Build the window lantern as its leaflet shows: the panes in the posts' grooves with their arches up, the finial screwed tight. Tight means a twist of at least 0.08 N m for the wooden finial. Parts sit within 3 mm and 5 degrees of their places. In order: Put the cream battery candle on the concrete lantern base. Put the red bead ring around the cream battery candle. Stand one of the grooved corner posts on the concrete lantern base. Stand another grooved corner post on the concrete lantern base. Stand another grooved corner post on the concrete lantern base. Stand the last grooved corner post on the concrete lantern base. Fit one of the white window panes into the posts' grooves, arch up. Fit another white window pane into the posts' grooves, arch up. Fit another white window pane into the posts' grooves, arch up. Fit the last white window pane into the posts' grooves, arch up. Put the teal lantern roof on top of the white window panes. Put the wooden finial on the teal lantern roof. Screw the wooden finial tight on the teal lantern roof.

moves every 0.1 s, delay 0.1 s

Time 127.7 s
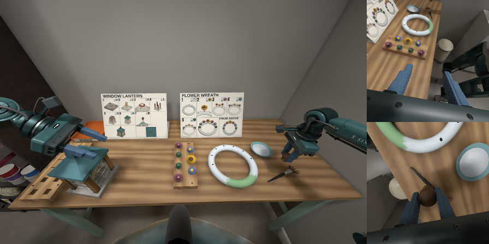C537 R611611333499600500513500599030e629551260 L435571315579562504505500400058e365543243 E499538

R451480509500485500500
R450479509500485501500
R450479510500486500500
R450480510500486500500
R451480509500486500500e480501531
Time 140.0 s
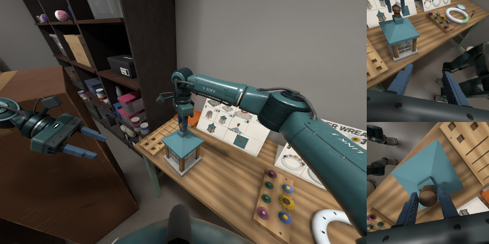C538 R499591354500600498451502587037e561541312 L436575313579562505506500400058e366547241 E499538

R500500500500444501500
R500500499499444501500
R500500500500447501500
R500500500500465500500
hold
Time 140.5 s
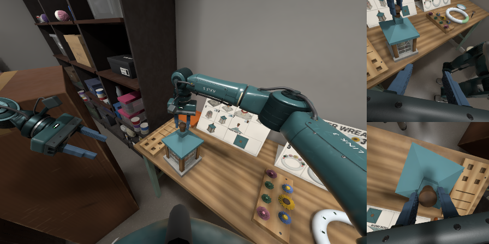C538 R499591354500600498400500509037e561541312 L436575313579562505506500400058e366547240 E499538

hold
R500500500500500500490
hold
hold
hold
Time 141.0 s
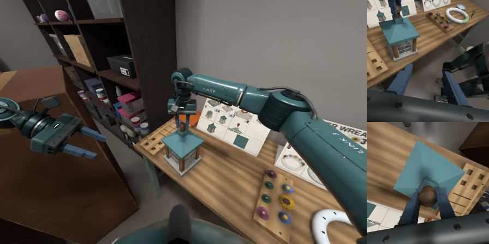C538 R499591354500600498400500504031e561541312 L436575313579562505506500400058e366547240 E499538

R500500500500504500500
R500500500500523500495
R500500500500544500500
R500500500500555499500
R500500500500556499500
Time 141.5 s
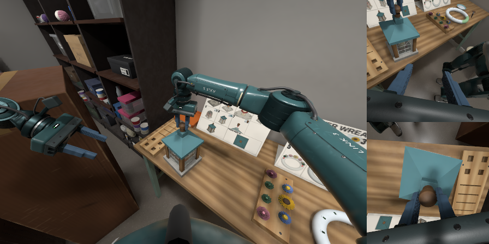C538 R499591354500600498410501544030e561541312 L436575313579562505506500400058e366547240 E499538

R500500500500556499500
R500500500500557499500
R500500500499557499500e499504501
R500500499499557499500
R500500499499557499500
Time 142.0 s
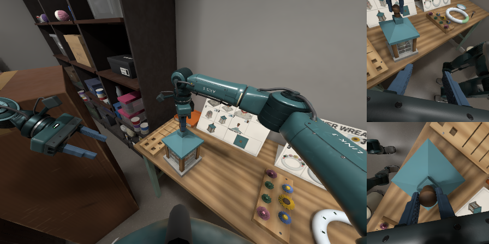C538 R499591355500600498491502600030e561541312 L436575313579562505506500400058e366547241 E499538

R500500500500557499500
R500500500500557499500
R500500500500557500500
R500500500500557500500
R500500500500557499500
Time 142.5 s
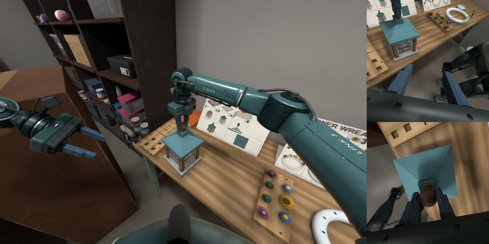C538 R499591354500600498581502559030e561542312 L436574313579562505506500400058e366547241 E499538

R500500500500556499500
R500500500500556499500
R501500500500557499500
R501500500500557499500
R500500500499557499500
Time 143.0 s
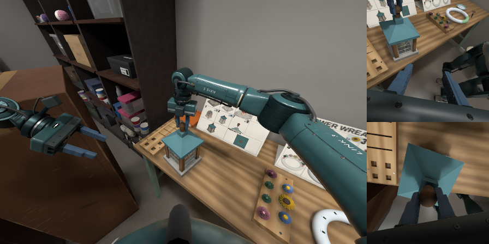C538 R499591354499600499593500462030e561542312 L436574313579562505506500400058e366547241 E499538

R500500500499557499500
R500501499499557499500
R500501499499557499500
R500500499499557499500
R500500500499553499500
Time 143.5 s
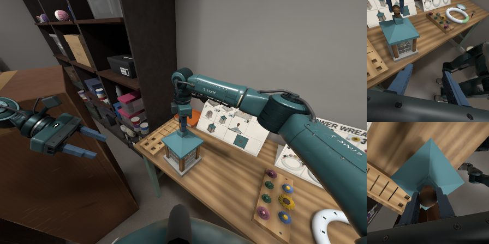C538 R499591354500600499515499401030e561543312 L436574313579562505506500400058e366547241 E499538

R500500500499534499500
hold
R500500500500502500500
hold
hold
R500500500500500500515
